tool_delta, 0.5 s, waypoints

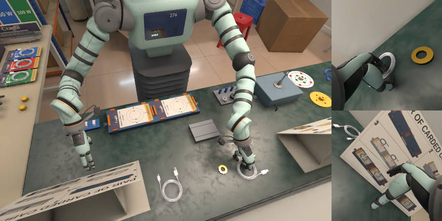R -262 615 245, 0 100 0, 29 0 -96, 81, tips 13 -10 103, 18 89 104, 3 90 105. L 334 723 254, 0 100 0, -60 0 80, 8, tips 15 -24 91, 15 -53 92, 5 -36 62. Base. Camera 723, 2 81 59, 100 -2 0

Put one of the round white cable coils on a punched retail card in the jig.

R500500500t500500500i500500500 L500500505500500500492t500495498i501508498m500500498 B500500500
